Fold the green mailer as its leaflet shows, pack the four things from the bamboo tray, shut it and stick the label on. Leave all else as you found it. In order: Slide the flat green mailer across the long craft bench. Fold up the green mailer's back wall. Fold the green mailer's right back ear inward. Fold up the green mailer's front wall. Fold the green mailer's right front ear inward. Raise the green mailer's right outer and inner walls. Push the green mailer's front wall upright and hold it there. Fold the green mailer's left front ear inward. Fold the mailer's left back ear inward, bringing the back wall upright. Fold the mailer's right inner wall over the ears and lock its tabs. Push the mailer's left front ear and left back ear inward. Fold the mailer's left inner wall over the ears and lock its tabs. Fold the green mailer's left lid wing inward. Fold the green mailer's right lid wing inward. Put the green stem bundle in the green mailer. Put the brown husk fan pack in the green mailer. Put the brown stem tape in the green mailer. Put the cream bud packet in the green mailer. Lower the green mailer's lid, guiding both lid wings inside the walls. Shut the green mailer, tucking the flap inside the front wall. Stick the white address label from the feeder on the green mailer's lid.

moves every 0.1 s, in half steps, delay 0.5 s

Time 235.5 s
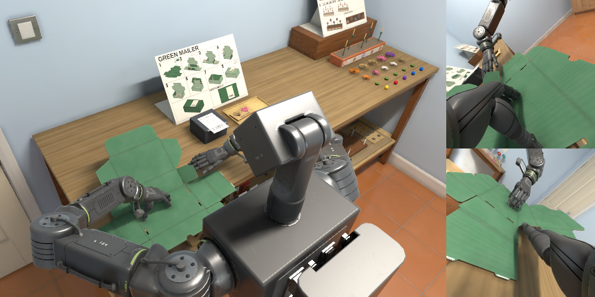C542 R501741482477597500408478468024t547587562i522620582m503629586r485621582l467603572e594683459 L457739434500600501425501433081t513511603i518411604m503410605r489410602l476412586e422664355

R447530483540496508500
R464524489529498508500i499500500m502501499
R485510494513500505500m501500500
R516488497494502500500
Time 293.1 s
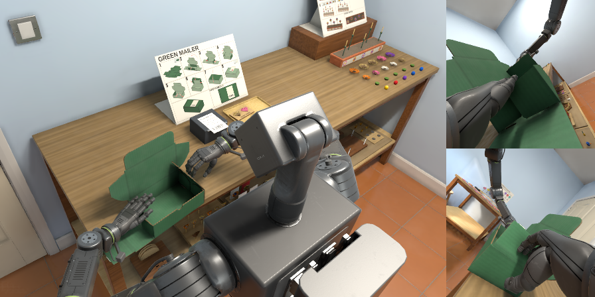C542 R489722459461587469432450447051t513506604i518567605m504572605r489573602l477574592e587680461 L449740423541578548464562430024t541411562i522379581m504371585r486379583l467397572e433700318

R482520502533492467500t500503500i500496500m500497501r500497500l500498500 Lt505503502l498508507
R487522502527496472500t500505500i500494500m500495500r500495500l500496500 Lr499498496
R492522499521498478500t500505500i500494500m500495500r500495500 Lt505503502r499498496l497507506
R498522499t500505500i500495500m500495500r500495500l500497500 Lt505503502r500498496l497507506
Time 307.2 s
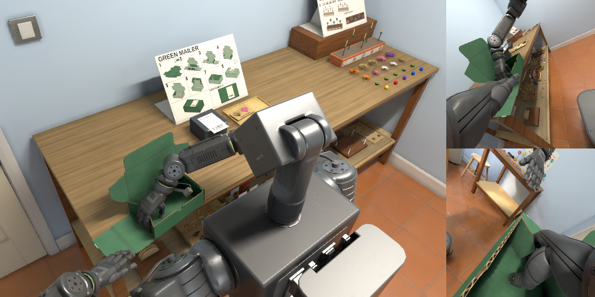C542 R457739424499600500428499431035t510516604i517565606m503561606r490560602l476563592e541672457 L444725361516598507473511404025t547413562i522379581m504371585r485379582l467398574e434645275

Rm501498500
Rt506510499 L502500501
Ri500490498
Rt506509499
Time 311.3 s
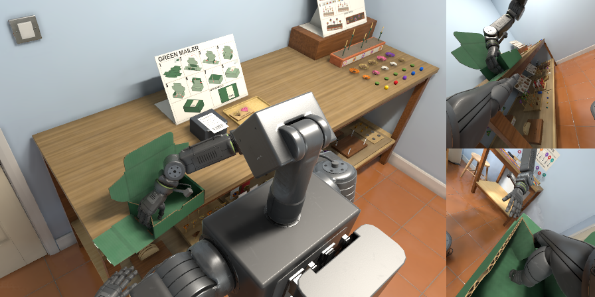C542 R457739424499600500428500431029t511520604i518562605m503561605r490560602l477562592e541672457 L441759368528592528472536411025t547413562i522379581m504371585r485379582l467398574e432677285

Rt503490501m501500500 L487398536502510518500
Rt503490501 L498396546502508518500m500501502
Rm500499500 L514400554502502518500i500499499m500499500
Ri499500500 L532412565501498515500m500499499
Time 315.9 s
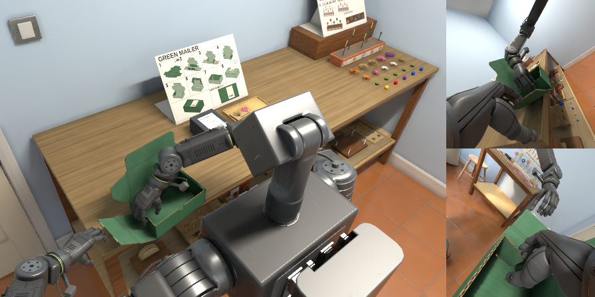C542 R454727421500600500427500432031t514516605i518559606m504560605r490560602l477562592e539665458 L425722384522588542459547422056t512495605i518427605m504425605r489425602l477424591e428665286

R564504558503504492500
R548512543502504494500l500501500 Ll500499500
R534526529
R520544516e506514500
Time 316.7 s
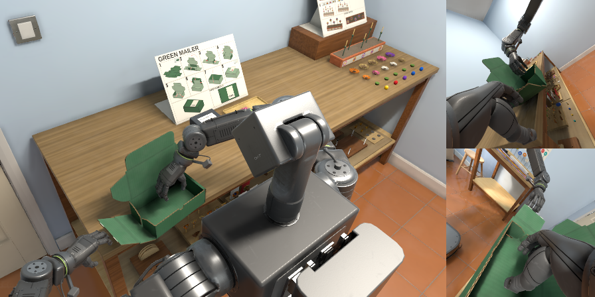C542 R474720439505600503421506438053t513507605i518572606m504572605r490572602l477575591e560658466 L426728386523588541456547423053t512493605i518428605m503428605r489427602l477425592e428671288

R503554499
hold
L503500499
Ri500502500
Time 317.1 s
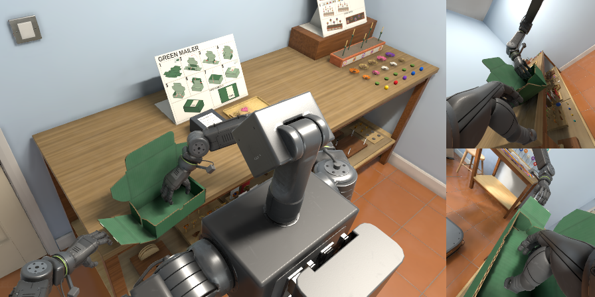C542 R476732441506600503421507439053t513507605i518572606m504572605r490572602l477575592e560664466 L426728386523588541456547423053t512494605i518428605m503428605r489427602l477425592e428671288

Rm500502501
hold
R504514499503500497500i499503500m499502501 L501498503
L514494520503502499500
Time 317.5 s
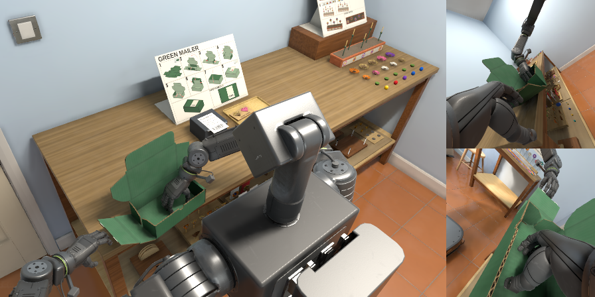C542 R476739440504600503421505439052t513507605i518571605m504571605r490572602l477575592e559668465 L426727386523588541456547424053t512494605i518428605m503428605r489427602l477425592e428671288

Ri499504500m499503501 L531490543505502498500
R504514501 L543486563508502496500
L548482573508502496500
Ri500505501m500504502 L550482574508504495500
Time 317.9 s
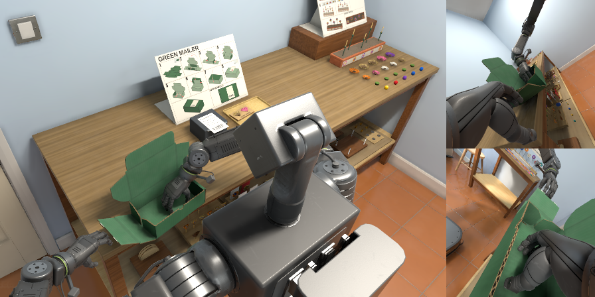C542 R475739440504600502421504439052t513507605i518571605m504571605r490572602l477575592e559668465 L426728386523588541456547423053t512494605i518428605m503428605r489427602l477425592e428671289

L552480572508504495500
L556480569508506496500e494530547
Ri500505500m500504501 L556478567508506496500e493524549
L554482567503508499500
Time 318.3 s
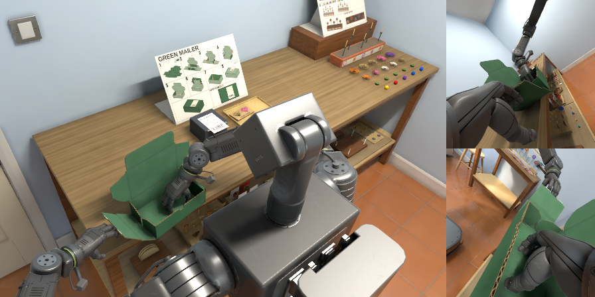C542 R476739440503600503421504439052t513507605i517571605m503571605r490572602l477575592e560668465 L432726395525586544456550426053t512494605i518428605m503428605r489427602l477425592e427677293

Ri500506500 L552488566497510503500
Rm499505501 L545498563488512509500i500499500
L537508561480514514500i500497500
L528514553473516520500i500493500
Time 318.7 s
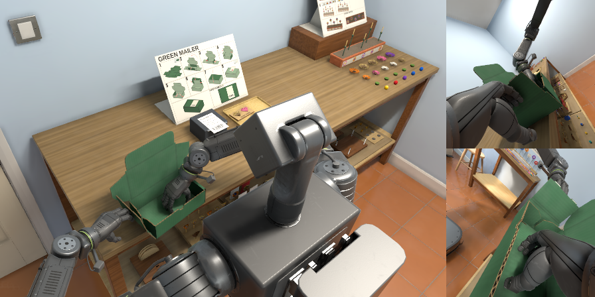C542 R476739440503600503421504439052t513507605i518571606m503572605r490572602l477575592e560668465 L441722407529584546455555429053t512494605i518428605m503428605r489427602l477425592e426683301

Ri500507500 L518516543470514525500i500494500
L509516533468512529500i500496500
L503516527468510529500i501500500
L501516522468508529500i500501500
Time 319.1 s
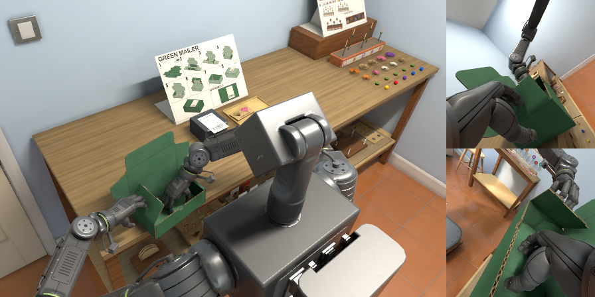C542 R476739440503600503421504439052t513507605i518571606m503572605r490572602l477575592e560668465 L449722417529587540448550430051t512494605i517432605m503428605r489427602l477425592e424685313

L496518516468508529500t500499500m500501500r500502500l500501500
L498520512471506526500t500496500i500505500m500505500r500505500l500504500e496476558
Ri500506499 L499520508475502523500r500505500l500504500
L501522504484500515500t500496500i500505500m500505500r500505500l500504500
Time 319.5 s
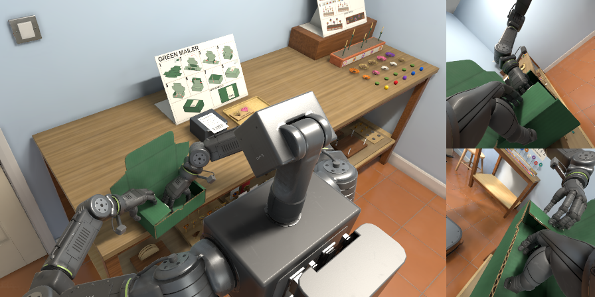C542 R476739441503600503421504439053t513507605i518572606m503573605r490572602l477575592e560668465 L452724423520595524438531428054t512494605i517426605m504428605r489427602l477425592e422683323

L498522499t500501500i500505500m500505500r500505500l500504500
L496524494i500505500m499505500r500505500l500504500
Rm500504502 L494524493i500505500m499499500r500505500l500504500
L492526493i500505500r500505500l500504500
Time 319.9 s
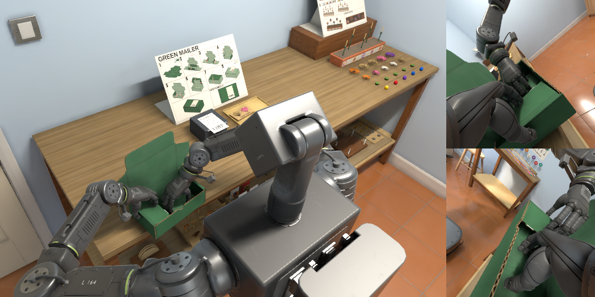C542 R476739441503600502421504439053t513507605i518572606m503573605r490572602l477575592e560668465 L451728425505600506432508427050t512492605i518429605m504430605r489430602l477428592e421679334

L494526493t501492499m500502500r500503500l500505500
L494524493
L494524493t500492499i500503499m500505500r500501500l500503500
L494520493t500494500i500505499m500505500l500504500
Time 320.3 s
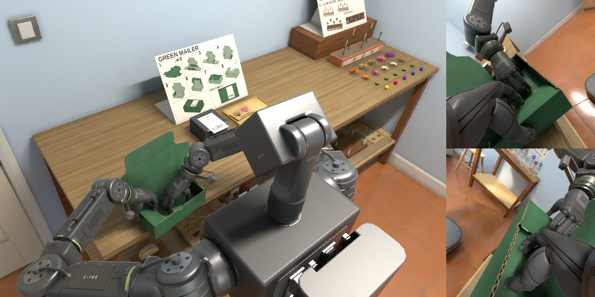C542 R476739441503600503421504439054t513507605i518572605m503573605r490572602l477575592e560668465 L451731425500600500432500427045t512492605i518435605m503435605r489436602l477433592e421678338

Ri499504501m499504503 L494516493t500495500l500504500
L494510493t500495500i500505500m500504500r500501500l500504500
L494506493t500496500i500505500m500503500l500504500
Ri500504500 L494502493t500495499i500506499m500504499r500501500
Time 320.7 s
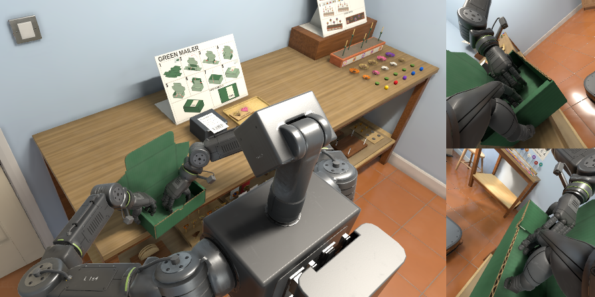C542 R476739441503600503421504439054t513507605i518574605m504572605r490572602l477575592e560668465 L450736424500600500432500427035t513485604i518439605m503436605r489440602l477439592e422680336

L492502493t500494499i500507499l500503500
L492500493t500494499i499508499m500505499r500502500
Ri500502500 L494496493t500494498i499509498
Ri500501499 L496494494t500494498i499510498m501506499r500503499
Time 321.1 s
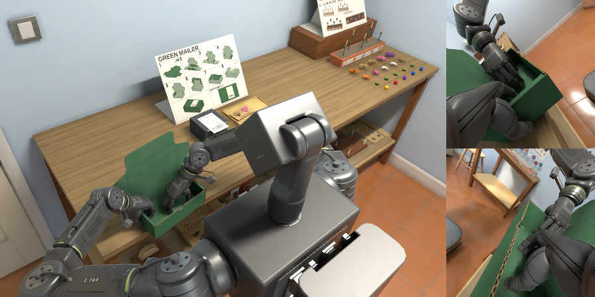C542 R476739440503600503421504439054t513507605i517573606m503572606r490572602l477575592e560668465 L449737423500600501432500427027t513480604i518441605m503440605r490441602l477443592e422681336

Rm499503502 L497492497t501492498
Ri500499499 L499490497t501489497i500512497m500507498l501502499
Ri500498500m499501502 L498488499t501487497i500512497m500507498r500501500
Ri500497501 L500488500t501486496i500513497m500507498r500501500l500501500
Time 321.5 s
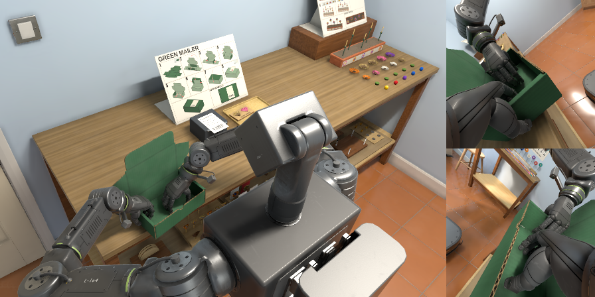C542 R476739441503600503421504439056t513507605i517575606m503574605r490572602l477575592e560668465 L448737423500600501432501427023t513477604i517441605m503441605r489441602l476445592e422681335

Rm499500502 L500488500t501484495m500507498r500501500
Ri500499500m499499502 L500488500t502482494i500514496m500508498r500502500
Ri500499500 Lt502481494i500515496l500501500
Rm499498502 Lt502479493i499515495m501508498r500502500
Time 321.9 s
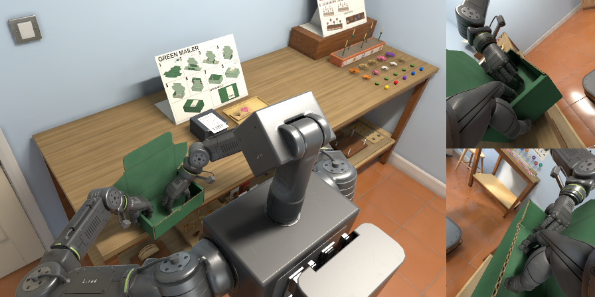C542 R475739440503600503421504439056t513507605i517575605m503575605r490572602l477575592e560668465 L448736422500600500432500427021t513477604i517444605m503443605r489443602l477447591e421680334

Ri501498500 Lt502477492i499516495m501509497r500502500l500501500
Rm500497502 Lt502476491i499517494m501510497r500502499l500501500
Lt502475490i499517494r500503499l500501500
Lt502474489i498517494m500509497l500501500
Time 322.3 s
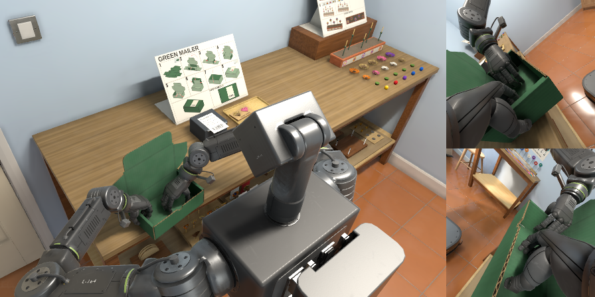C542 R475739440503600503421504439055t513507605i517573606m503575605r490572602l477575592e560668465 L448735422500600500432500427020t513477604i518445606m503444605r489444602l477447592e421680334

Rm499497502 Lt502481493i499511496m500505498r500501500
Lt501496499i501501500m500499500r500499500
Rm500499501 Lt501504501i501496501m500496501r500498500l500499500
Ri500502499 Lt500505501i501495501m500496501r500497500l500497500
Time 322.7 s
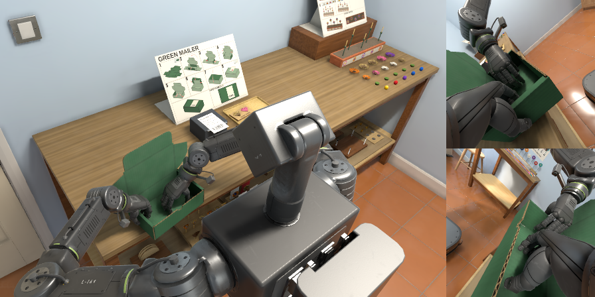C542 R475739440503600503421504439054t513507605i518572605m503574605r490572602l477575592e560668465 L448735422500600500432500427015t513475604i518448605m504447605r489446601l477449592e421680334

Rm500500501 Lt500505500i500495500m500496500r500497500l500497500
Ri499502500 Lt500505500i500494500m500495500r500496501l500495500
Lt500503500l500493500
Rm501500502
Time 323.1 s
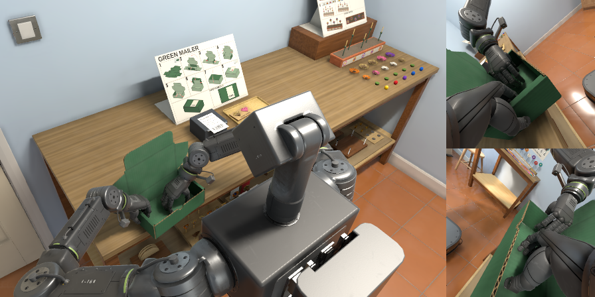C542 R475739440503600503421504439052t513507605i518571605m503572605r490572602l477575592e560668465 L448735422500600501432501427011t513473603i518450605m504449605r489447601l477449592e421680334

Ri499502500
hold
Ri499502500 L501504503r500499500
Ri499502501 L506514507i499500500
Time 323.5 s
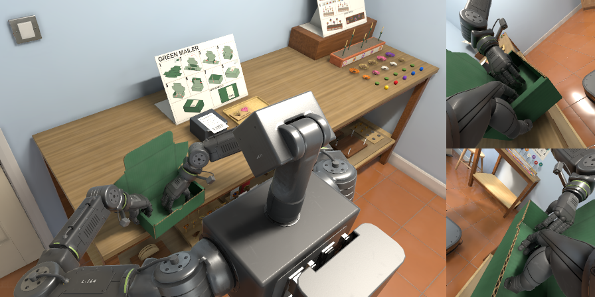C542 R475739440503600503421504439053t513507605i518571605m503572605r490572602l477575592e559668465 L448734422500600501432500427023t513479604i518444605m504444605r489443601l477445592e421680334

L511522510
Ri500503501 L510520508
Rm501499502
Ri500503500 Lt499498500
Lt499500500i500504500m500504500r500503500l500503500
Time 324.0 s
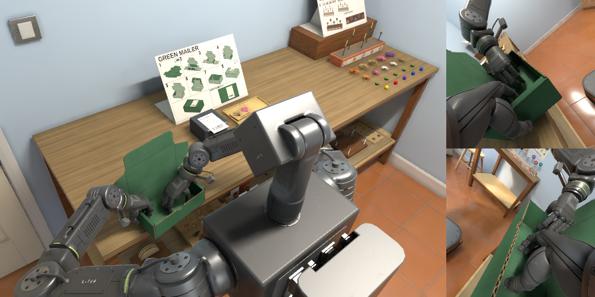C542 R475739440503600503421504439053t513507605i517572605m503572605r490572602l477575592e560668465 L448735422500600500432500427025t513480604i518442605m504442605r489442602l477440592e421680335

Li500506500m500505500r500505500l500505500
Lm500505500
Rm501500501 Li500506500m500505500r500505500l500505500
Ri500504499 Lt500499500i500506500m500505500r500505500l500505500
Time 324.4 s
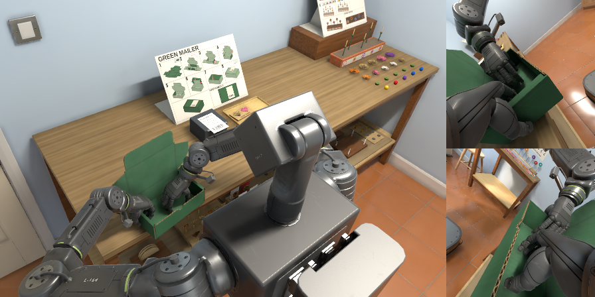C542 R475739440503600503421504439053t513507605i518572606m503573605r490572602l477575592e560668465 L449738423500600500432500427027t513481604i517442605m504442605r489441602l477440592e422681336

Li500506500m500505500r500505500l500505500
Li500506500m500505500r500505500l500505500
Rm501499502 Li500506500m500505500r500505500l500505500
Lm500506500r500505500l500505500
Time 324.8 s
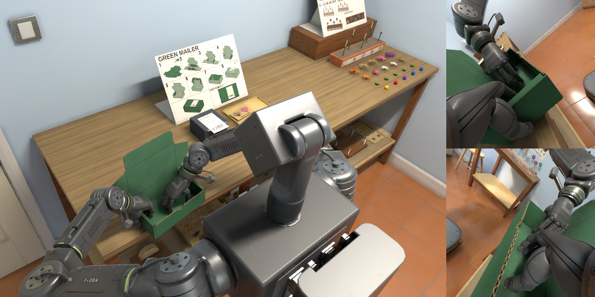C542 R475739440503600503421504439053t513507605i518572606m503572605r490572602l477575592e560668465 L449738423500600500432500427022t512482604i517448606m504447605r489446602l477445592e422681336

Lt501491499i500504498m500501499r500507500l500507500
Lt502475493i499511495m500504497
Ri500501500m501500502 Lt505461482i498519489m500508494
Ri500500501 Lt506456475i498523486m500510494r502507496
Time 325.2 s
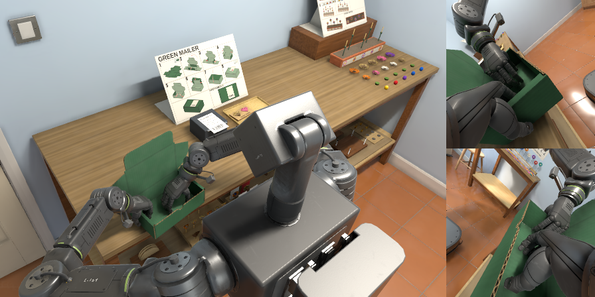C542 R475739441503600503421504439054t513507605i518573605m503573605r490572602l477575592e560668465 L449738423500600500432500427016t512482604i517454606m504453606r489451602l477450592e422681336

L501494503t506460477i499520487m501507495r502508496
L502492501t506459476i497524486m502510495l501503499
Ri500499500m501503502 L500488500r501507496
L499486497r501508496
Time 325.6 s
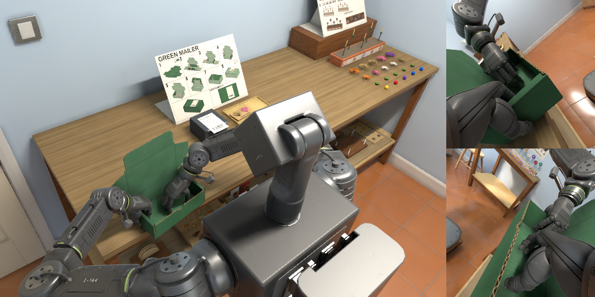C542 R475739440503600503421504439054t513507605i518574605m503572605r490572602l477575592e559668465 L449738423500600500432500427010t512480604i517458605m504457605r489458603l477458592e422681336

Rm500503502 L497484497t506459475i497524485
Ri499498500m500504502 L497482497
L495480496i497525484r503509496
Ri499497500m500504502 L494482498
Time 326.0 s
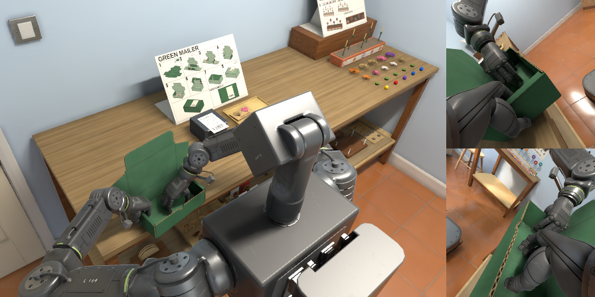C542 R475739440503600503421504439053t513507605i518574606m504571605r490572602l477575592e560668465 L449738423500600500432500427003t513475604i517460604m505459603r490459602l477458592e422681336

Ri499496500 L494484498
hold
Ri499495501
Ri499494501
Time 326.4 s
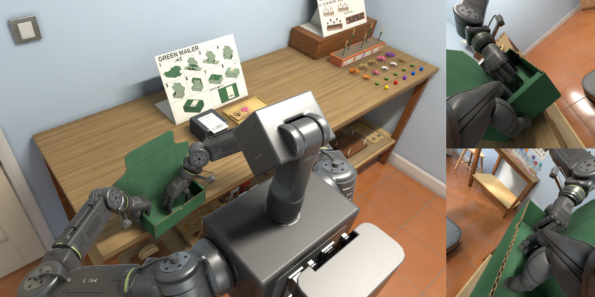C542 R475739440503600503421504439054t513507605i518575605m504571605r490572602l477575592e560668465 L449737423500600500431500427003t513475604i518460605m504459604r488459602l477459592e422681335

hold
Ri499493500 Lt505460476r502510494l501503499
R508516503i499492500m499504502
R509510505505498493500 L496492501
R510502508i499492500 L496494501r499508495l502503499
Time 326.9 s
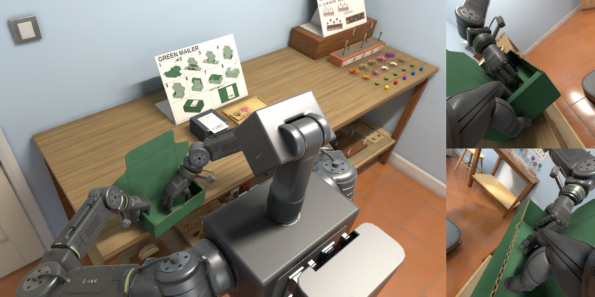C542 R475738440502600502421503439055t513507605i518575605m504572605r490572602l477575592e560668465 L449736422501600500431500428003t513475604i518459605m504459604r490459603l477459592e421681335

R509496510504496495500i500494500 L496498499
R504494512502500494500i501501500m500499502 L493498506501502503500
R496496516501504496500i501504500m500497501 L485498518500508500500
R491498520501510496500i501505500m500495500 L478498530500512500500
R488498521501512498500i500503500m500495499 L476498536500516500500
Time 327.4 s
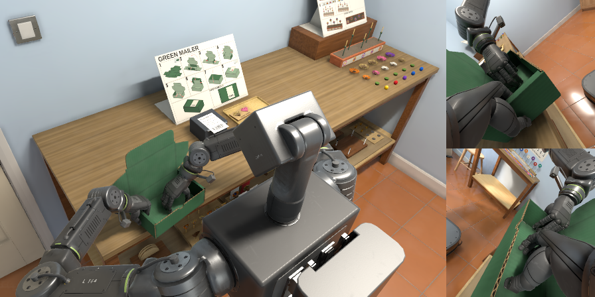C542 R475738441502600502421503439054t513507605i517572605m504574605r490572602l477575592e560668465 L448736422501600500431500427003t513475604i518459605m504459604r493459602l477459592e421681335

R488498521501512498500m500496499 L475498538501516503500
R488498521502512501500 L477498539501516503500
R486498520502512501500m500500499 L477498539501516503500r500505497
R486498520502514501500e484494498 L477498539502516501500
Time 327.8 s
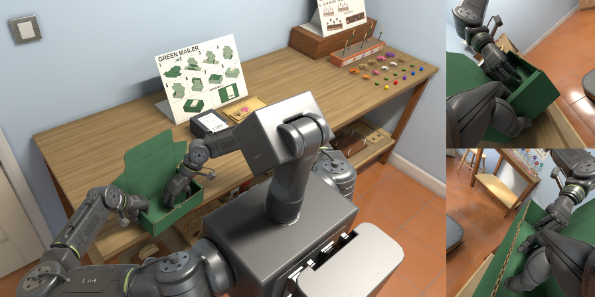C542 R476737443504600503421505438054t513507605i517569605m503577607r490572602l477575592e560667465 L447736423500600500430500429003t513475604i518460605m504459604r490460602l478460592e422681336

R488502515500510500500 L481498529500514500500
R495510509
R499516502
R503520499
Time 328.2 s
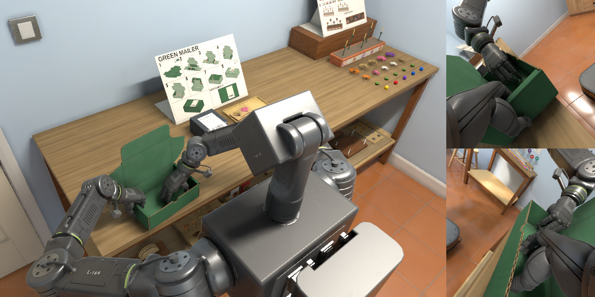C542 R474737447505600503417506444053t513507605i518572605m503572606r490572602l477575592e559667465 L442736430500600500423500436003t514475604i517459605m504460604r491461601l478461591e423681344

R503522499i500501500
Rm500501501 Lt503459476l499501499
L501494503
Ri500503501
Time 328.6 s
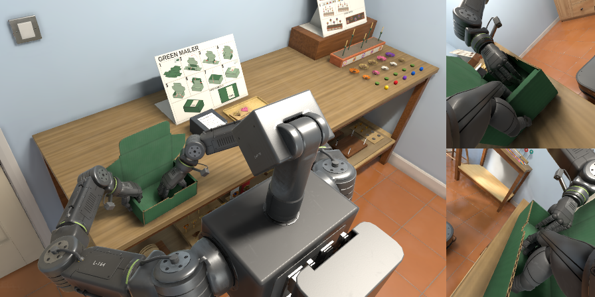C542 R471738450505600503414506449053t513507605i518572605m503572605r490572602l477575592e557667464 L439736435501600500418500443003t514475604i517459605m504460604r489461601l478461591e426681352

Rm500503502
Ri500504501
Rm500504502 L502492501503498503500t502462479i497522488m501508496l500500501
Ri499505500 L501494498511494510500t500467484i498519490m500506497r501504498
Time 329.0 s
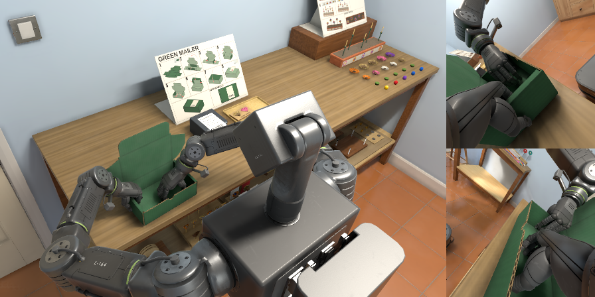C542 R471739449504600502414504449052t513507605i518570605m503571604r490572602l477575592e557668464 L439737435500600500418500443003t514475604i517459605m504460604r489461601l478462591e426682352

L499498497520490516500t499471487i498517492e483492464
Ri499506500m500505502 L499500496524488522500t499473489i498515493r501504499
L498500493528488523500t499475490l501501499
Ri500505499 L500502494530488524500t498476491i498514493m502505497
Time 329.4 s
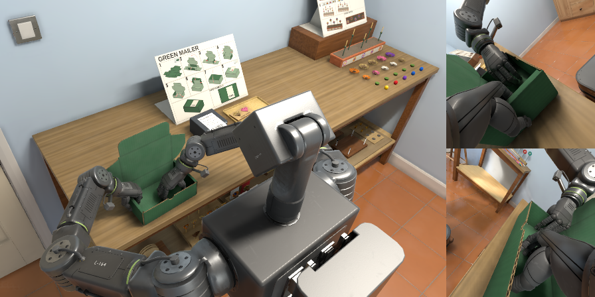C542 R471738450503600502414504449051t513507605i518570606m503571605r490572602l477575592e558668464 L439737435500600500418500443003t514475604i517459605m504460604r489461601l478462591e426682352

L500502494530488524500t498477491i498512494r502505497
Ri500502499m500502501 L500504494530492524500t498478492i498511495r502506497
Ri500498500 L500508494529496526500m501504498
Ri500496501 L500512494531498526500t498479493
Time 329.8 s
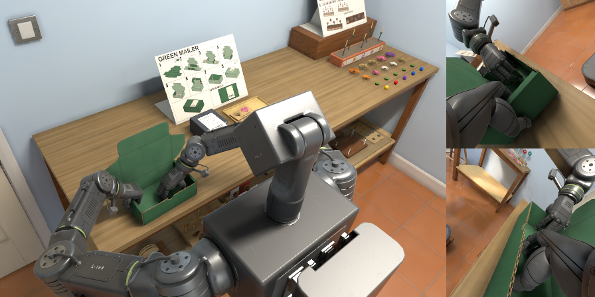C542 R471739450503600502414504449053t513507605i517572606m503572605r490572602l477575592e558668464 L439737436493599509421500439004t513476604i518459605m502459604r489460602l477461592e424681347

L502514494529498526500i497510496m501504498
Ri500496501 L500516494526500522500m501503498l502502499
Ri501495500m501501502 L499518496522500521500
Ri501495500m501501502 L499522496521500518500t500479493i499509496
